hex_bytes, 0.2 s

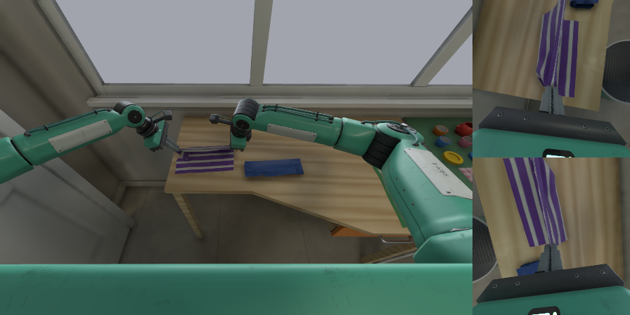R -15 558 487, -22 95 23, 0 -24 97, 2. L -240 564 486, 42 90 12, 0 14 -99, 2. Base. Head 0 52. Camera 1394, 0 79 61, 100 0 0

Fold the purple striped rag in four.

819876766898819825FBD8447A27727FE7F6801FFF800800800800800
